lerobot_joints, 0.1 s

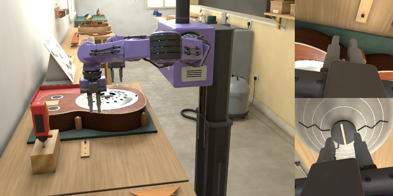R joints 132 110 41 137 -66 -116 -19, 323 -370 66, 0 1 -100, 100 0 0, 36. L joints 115 58 63 116 71 95 -64, 451 227 123, 0 -1 -100, 100 0 0, 18. Torso joints 785. Base. Camera 439 1378 552, -15 -93 -32, -99 17 -2
{"right_j1.pos": 132.5, "right_j2.pos": 110.4, "right_j3.pos": 41.3, "right_j4.pos": 137.1, "right_j5.pos": -66.5, "right_j6.pos": -115.6, "right_j7.pos": -19.2, "right_grip.pos": 38, "left_j1.pos": 114.8, "left_j2.pos": 58.1, "left_j3.pos": 62.8, "left_j4.pos": 116.3, "left_j5.pos": 70.9, "left_j6.pos": 94.7, "left_j7.pos": -64.5, "left_grip.pos": 19, "t1.pos": 784.5, "forward.pos": 0.0, "left.pos": 0.0, "turn_left.pos": 0.0}

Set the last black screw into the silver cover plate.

{"right_j1.pos": 132.5, "right_j2.pos": 110.3, "right_j3.pos": 41.3, "right_j4.pos": 137.1, "right_j5.pos": -66.5, "right_j6.pos": -115.6, "right_j7.pos": -19.3, "right_grip.pos": 38, "left_j1.pos": 109.8, "left_j2.pos": 57.0, "left_j3.pos": 60.5, "left_j4.pos": 108.5, "left_j5.pos": 70.0, "left_j6.pos": 89.1, "left_j7.pos": -68.5, "left_grip.pos": 19, "t1.pos": 784.5, "forward.pos": 0.0, "left.pos": 0.0, "turn_left.pos": 0.0}
